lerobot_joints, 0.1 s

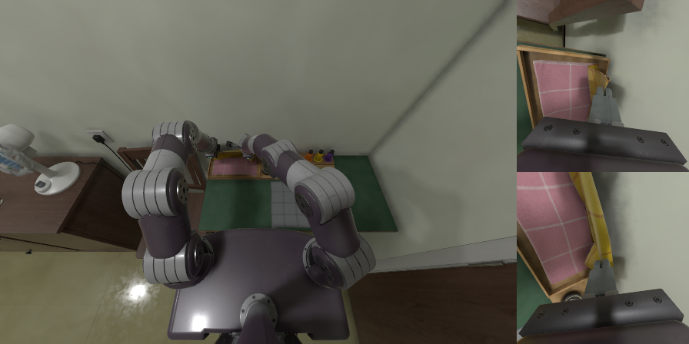R joints -29 47 51 34 -36 25 149, 603 51 109, 50 0 -87, 87 -1 50, 2. L joints 5 38 47 61 37 4 -131, 606 229 109, 49 0 -87, 87 0 49, 2. Torso joints 788. Base. Head 0 58. Camera 13 2 849, 53 0 -85, 0 -100 0
{"right_j1.pos": -29.1, "right_j2.pos": 47.4, "right_j3.pos": 50.9, "right_j4.pos": 34.4, "right_j5.pos": -35.5, "right_j6.pos": 24.9, "right_j7.pos": 149.4, "right_grip.pos": 2, "left_j1.pos": 5.2, "left_j2.pos": 38.3, "left_j3.pos": 47.3, "left_j4.pos": 61.4, "left_j5.pos": 36.6, "left_j6.pos": 4.3, "left_j7.pos": -130.8, "left_grip.pos": 2, "t1.pos": 787.7, "forward.pos": 0.0, "left.pos": 0.0, "turn_left.pos": 0.0, "pan.pos": 0.1, "tilt.pos": 57.9}

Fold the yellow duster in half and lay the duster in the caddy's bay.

{"right_j1.pos": -29.4, "right_j2.pos": 46.6, "right_j3.pos": 53.0, "right_j4.pos": 34.1, "right_j5.pos": -37.4, "right_j6.pos": 24.1, "right_j7.pos": 151.5, "right_grip.pos": 3, "left_j1.pos": 5.2, "left_j2.pos": 35.6, "left_j3.pos": 54.0, "left_j4.pos": 57.4, "left_j5.pos": 38.6, "left_j6.pos": 4.2, "left_j7.pos": -132.8, "left_grip.pos": 3, "t1.pos": 787.8, "forward.pos": 0.1, "left.pos": -0.2, "turn_left.pos": 0.0, "pan.pos": 0.1, "tilt.pos": 57.8}
